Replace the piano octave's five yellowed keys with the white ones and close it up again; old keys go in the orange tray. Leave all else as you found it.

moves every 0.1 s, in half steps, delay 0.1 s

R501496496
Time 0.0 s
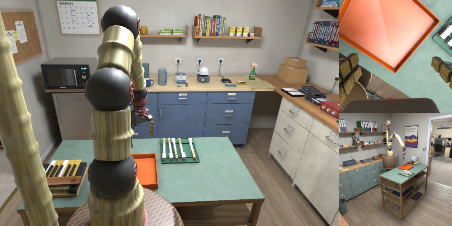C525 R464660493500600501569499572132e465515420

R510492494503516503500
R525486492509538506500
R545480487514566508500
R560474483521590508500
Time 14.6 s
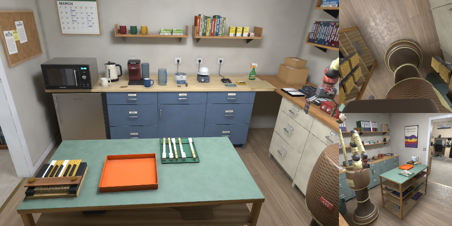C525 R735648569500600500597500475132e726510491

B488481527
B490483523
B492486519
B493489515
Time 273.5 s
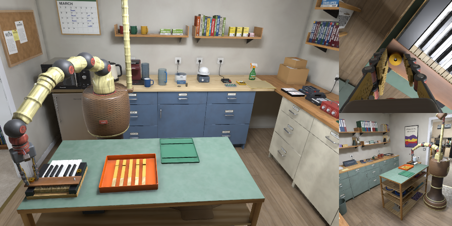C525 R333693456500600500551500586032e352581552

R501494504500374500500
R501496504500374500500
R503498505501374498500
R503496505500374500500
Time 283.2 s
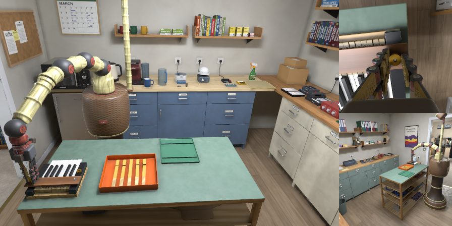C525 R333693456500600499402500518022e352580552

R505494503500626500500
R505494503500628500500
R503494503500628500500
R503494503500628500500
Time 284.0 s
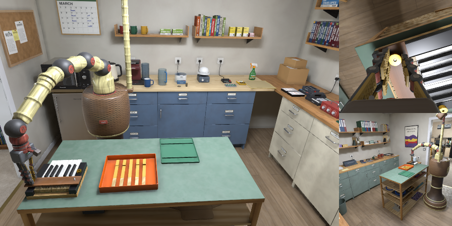C525 R333693456500600500538500592022e352580552

R503494503500626500510
R503494503499626502500
R501494502499620502500
R501494502500578500500
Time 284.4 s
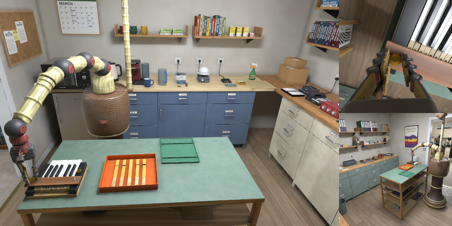C525 R333693456499600500596501528022e352580552

R501494502500522500500
R501496504500454500500
R503498505500406500500
R503496503500380500500
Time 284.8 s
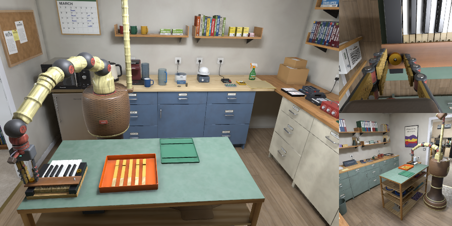C525 R333693456500600500596500527032e352581551

R503496503500374500500
R501494502500374500500
R501496504501374498500
R501496504501374498500
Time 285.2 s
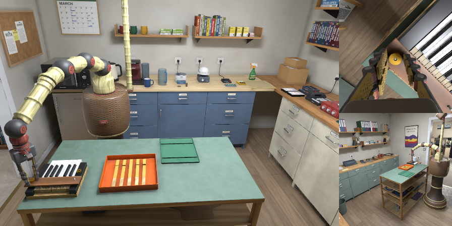C525 R333693456499600500541500591032e352581551

R501496504498372499500
R501494504498372499500
R503494505500374500500
R503496505500374500500
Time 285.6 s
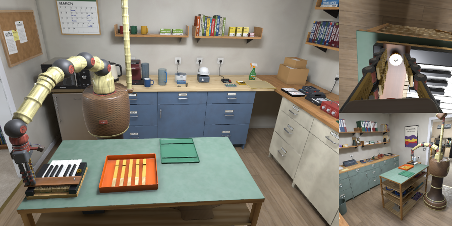C525 R333693456500600499454500589032e352580552

R503498503500374500500
R501496502500374500500
R501496504500374500500
R501496504500372500500
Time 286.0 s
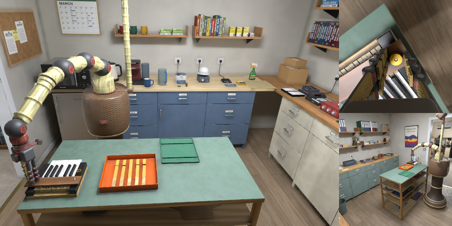C525 R333693456500600500402500521032e352581552

R501496504500372500500
R503496503500374500500
R503494503501374498500
R503494503500374500500
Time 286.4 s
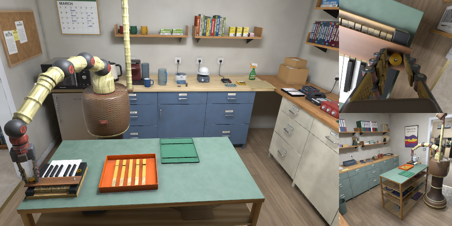C525 R333693456500600500423500437032e352581551

R501496504498374499500
R501496504498374499500
R501496504500374500500
R501496502500372500500
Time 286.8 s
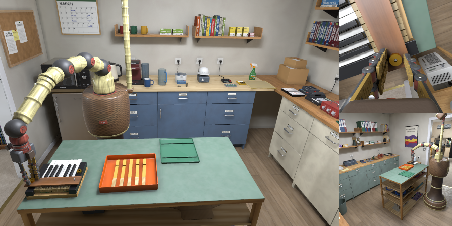C525 R333693456500600500501500400032e352580552

R503496503500372500486
R503496503500374500500
R503494505500382500500
R501496504500424500500
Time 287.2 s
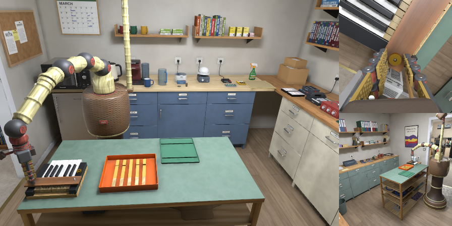C525 R333693456499600500578500438032e352581551

R501494504498478499500
R501496504500544500500
R501496504500594500492
R501496504500620500500
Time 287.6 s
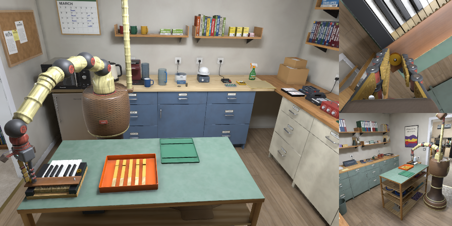C525 R333693456500600500579500439022e352581551

R503496505500626500500
R503496505500628500504
R503496505500628500500
R503496505502626501500
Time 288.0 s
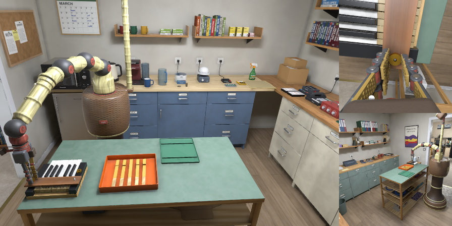C525 R333693456500600499503499400022e352580552

R503496505502626501500
R503496505502626501500
R503496505500628500500
R503496505500628500500
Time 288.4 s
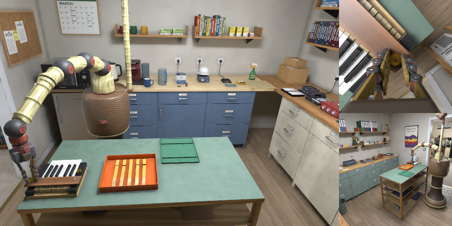C525 R333693456500600500424500435022e352581552

R503496505500626500500
R505496503502626501500
R505496503502626501500
R505496503499628502500
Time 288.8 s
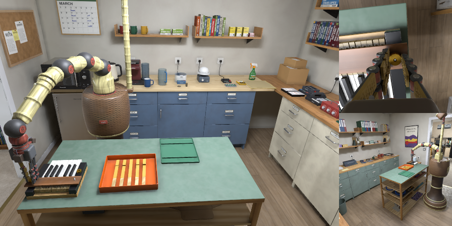C525 R333693456500600500402500518022e352581551

R505496503499628502500
R503494503499626502500
R503494503500626500500
R503494503500628500500
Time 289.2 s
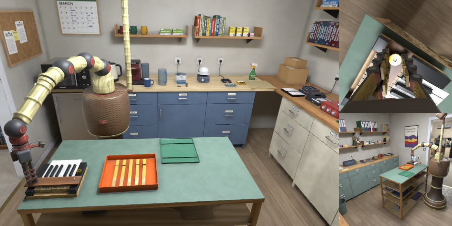C525 R333693456499600500452500588023e352581551

R503496503498628499500
R501496502498628501500
R501496504499628502500
R501496504500630500490
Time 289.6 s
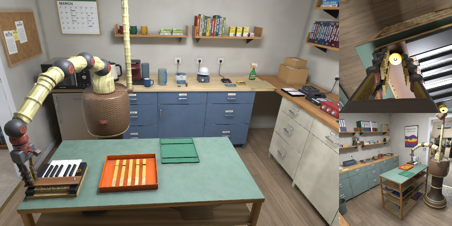C525 R333693456500600500538500592023e352581551

R503496503500628500500
R501496502500628500500
R503496505501620502500
R503496503499578502500
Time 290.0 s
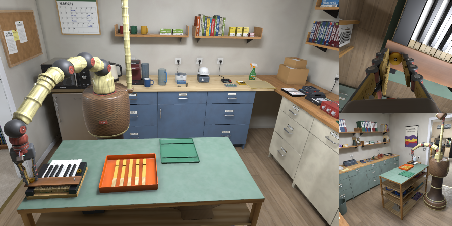C525 R333693456500600500596500528023e352581551

R501496502500532500500
hold
R501496504500502500504
hold
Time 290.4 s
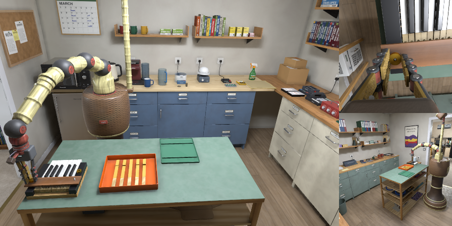C525 R333693456500600500600500505022e352581551

hold
R503494505500502500512
hold
hold
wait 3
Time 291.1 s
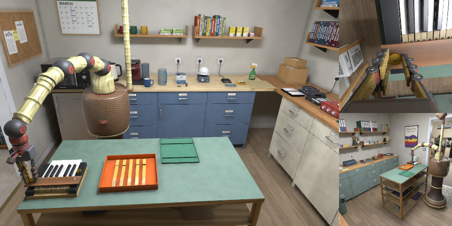C525 R333693456500600500600500504031e352581551

R501496502
hold
hold
hold
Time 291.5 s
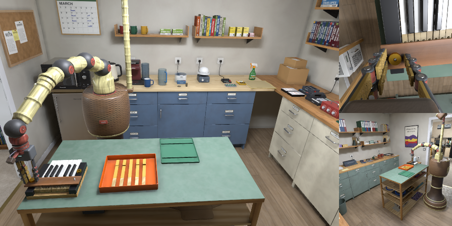C525 R333693456500600500600500504034e352581551

R503480505500496500500
R504466507500490500503
R512456509498470499503
R521464516500448500503
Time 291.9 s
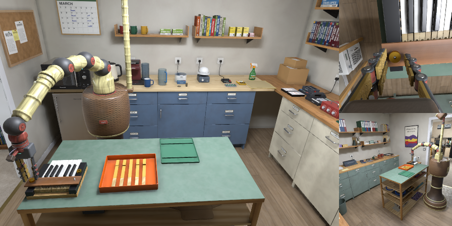C525 R334688457500600500599500513034e352576553

R530474518500420500503
R538488521500400500503
R541496523501388498503
R541496523501384498500
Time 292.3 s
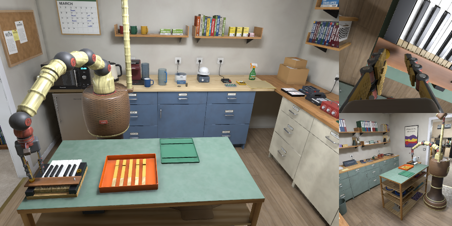C525 R341686460500600500571500571037e356570554

R541496525500384500500
R543496526500382500500
R543494524498382499500
R541498523501382498500
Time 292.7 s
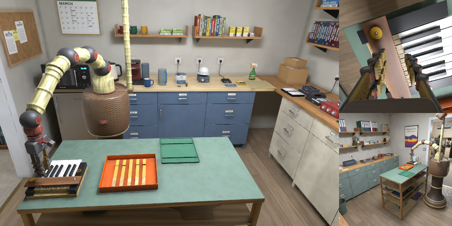C525 R349686465500600500495500600037e360564557

R541498523501384498500
R541498523501384498500
R541498523500382500500
R539496523500382500500
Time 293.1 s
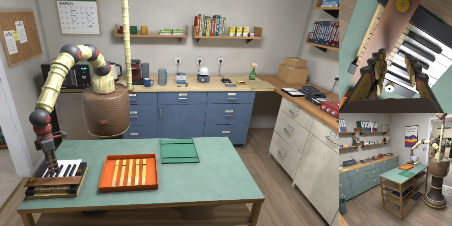C525 R357686469500600500423500564037e365560558

R541496525500382500500
R541496525501384498500
R541496523501384498500
R540498521501382498500
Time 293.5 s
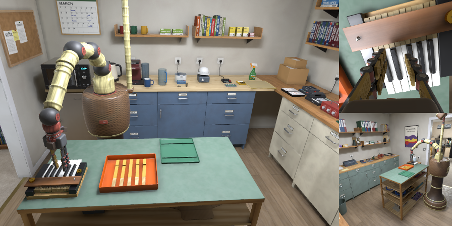C525 R366686473500600500401500487037e369557560

R539498523500382500500
R539498525500382500500
R541494523499384498500
R539498525501386498500
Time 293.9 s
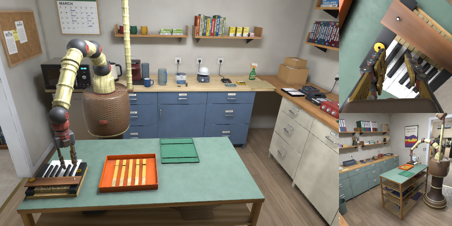C525 R374686478500600500443500418037e373554562

R536502522500396500500
R530510518500410500500
R520512511501436498500
R512512507501460498500
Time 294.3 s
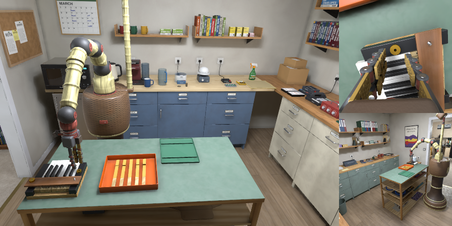C525 R381688481500600500502500400037e377553563

R505508505500480500500
hold
hold
hold
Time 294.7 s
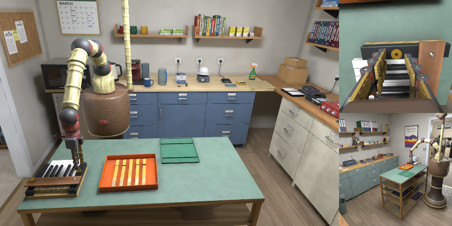C525 R382690481500600500511500401037e377554563

R497496503
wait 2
R496498501
R494498500
hold
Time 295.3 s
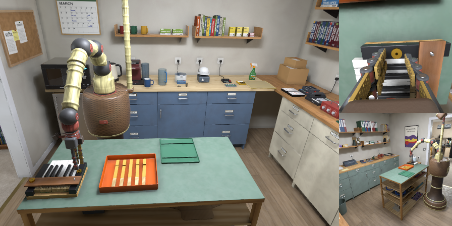C525 R381690481500600500511500401037e377554563

hold
hold
R501506502
R502518501
R502528501501500498500
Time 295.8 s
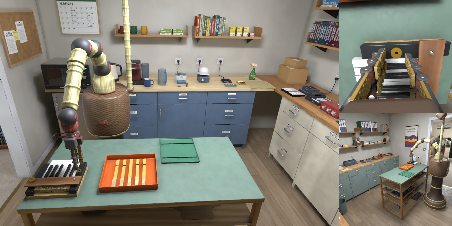C525 R381691481500600500511500401037e377555562

R502526501
R499522502498502499500
R499516504498502499481
R499506504
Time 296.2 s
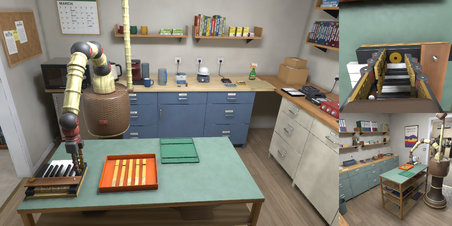C525 R381697481500600500510500400037e377559561

R499500502500498500500
hold
hold
hold
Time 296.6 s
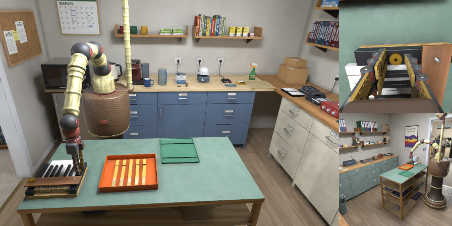C525 R382698481500600500511500401031e377559560

hold
R497496503500500500491
hold
hold
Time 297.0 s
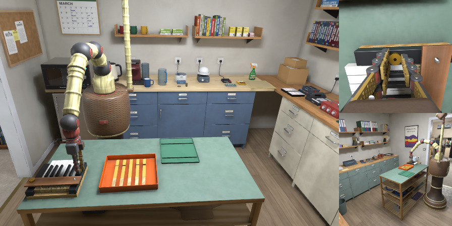C525 R381698481500600500511500401022e377559560

R499496502500500500504
hold
hold
hold
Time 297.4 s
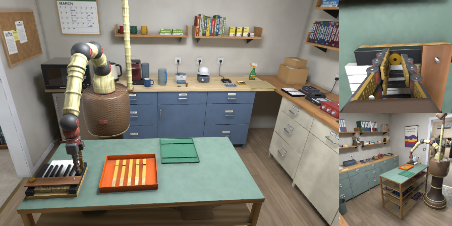C525 R381698481500600500511500401022e377559560

hold
R499496502
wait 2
R499478502
R500460500498498499500
R500446492498484499500
